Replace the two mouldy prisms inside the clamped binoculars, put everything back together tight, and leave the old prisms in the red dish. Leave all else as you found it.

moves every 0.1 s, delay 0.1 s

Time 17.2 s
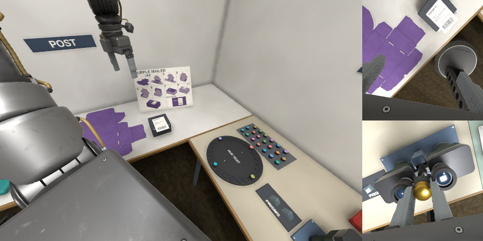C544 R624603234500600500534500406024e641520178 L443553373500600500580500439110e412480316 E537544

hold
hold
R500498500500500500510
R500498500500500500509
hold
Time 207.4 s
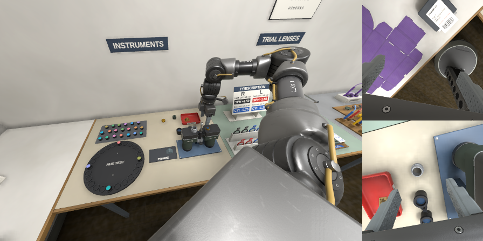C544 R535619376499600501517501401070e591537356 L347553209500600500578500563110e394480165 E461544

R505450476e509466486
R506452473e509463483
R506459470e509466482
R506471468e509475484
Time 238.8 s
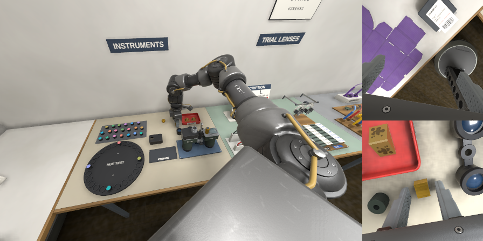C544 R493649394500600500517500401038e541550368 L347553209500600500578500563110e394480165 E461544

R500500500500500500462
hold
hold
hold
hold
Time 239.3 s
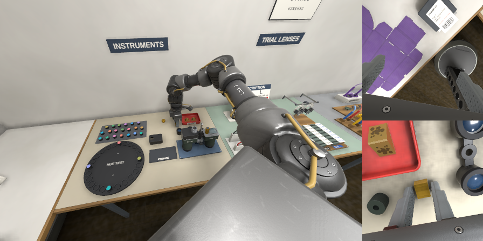C544 R493650394500600500517500401019e541550368 L347553209500600500578500563110e394480165 E461544

hold
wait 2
R501490499
R503479498
R509467493
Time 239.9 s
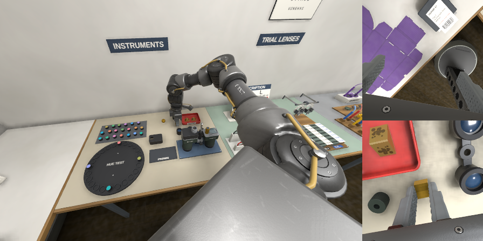C544 R494646393500600500517500401019e542548368 L347553209500600500578500563110e394480165 E461544

R516460486
R524457480
R530459476
R533464474
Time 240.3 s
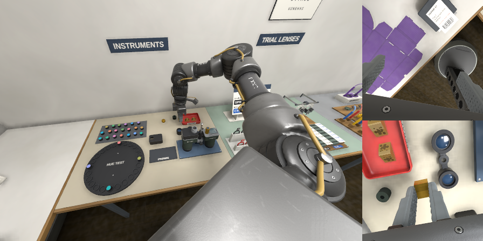C544 R502630386499600501517501401019e556538367 L347553209500600500578500563110e394480165 E461544

R535467472
R537469470e542481487
R539471468e544478483
R540474467e544485482
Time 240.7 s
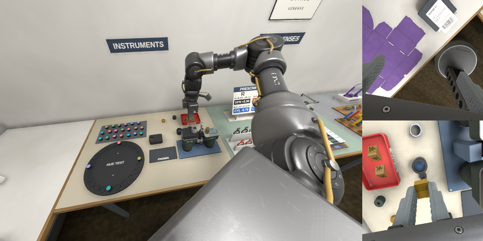C544 R517617375499600501517501401019e574531361 L347553209500600500578500563110e394480165 E461544

R540478467e543491481
R541482467e543495480
R541487467e544502479
R537495470e537511482
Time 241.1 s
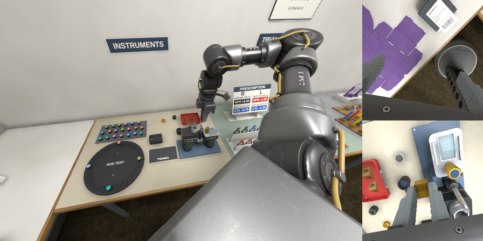C544 R533609361499600501517501401019e592529353 L347553209500600500578500563110e394480165 E461544

R531504475e530510484
R520510483
R510513491
R503509497
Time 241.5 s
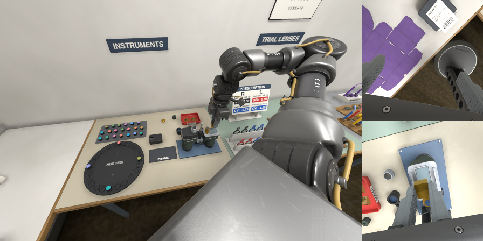C544 R542612354500600500517500401019e601533349 L346553209500600500578500563110e394480165 E461544

hold
hold
R500500500
hold
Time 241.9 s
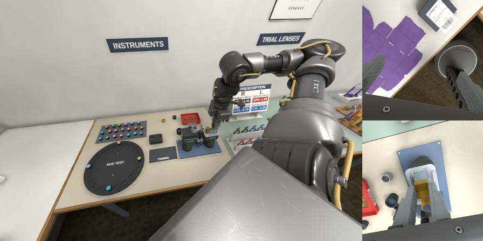C544 R542613354500600500517500401019e601534349 L347553209500600500578500563110e394480165 E461544

R500503500
R500507500
R500510500
R500510500
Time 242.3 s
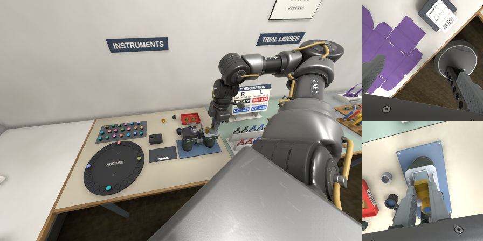C544 R542615354500600500517500401019e601535350 L347553209500600500578500563110e394480165 E461544

R500507500
hold
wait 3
R500500500500500500517
hold
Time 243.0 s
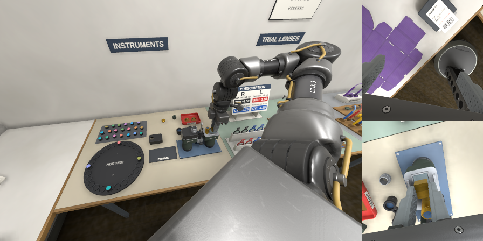C544 R542617354500600500517500401019e601535350 L347553209500600500578500563110e394480165 E461544

hold
hold
hold
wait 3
R500490500
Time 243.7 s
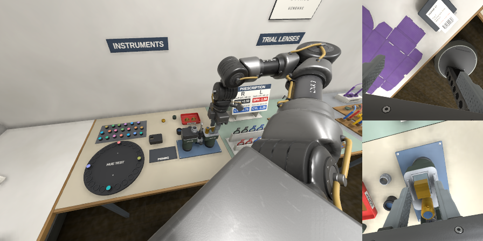C544 R542617354500600500517500401036e601535350 L347553209500600500578500563110e394480165 E461544

R498479500500500500534
R491468501
R482463501e484470501
R468467503e470462506
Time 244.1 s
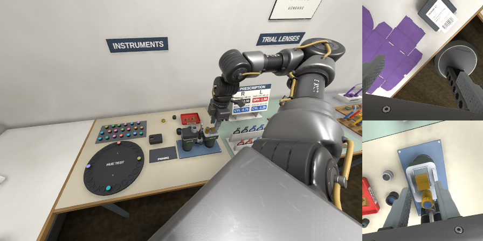C544 R540608354500600500517500401049e598528350 L346553209500600500578500563110e394480165 E461544

R455478504e456462511
R447492505e447471515
R444502506e443480515
R445510506e442489515
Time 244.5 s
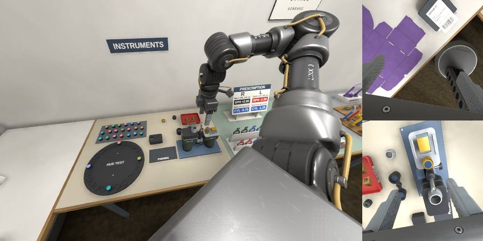C544 R522600356500600500517500401070e578516355 L347553209500600500578500562110e394480165 E461544

R445515506e441495514
R446519505
R447522505
R448525505
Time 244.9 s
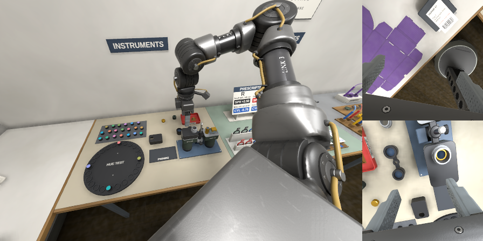C544 R500606358501600500517500401070e554515360 L347553209500600500578500563110e394480165 E461544

R450528506
R453531506
R454533505
R456536505
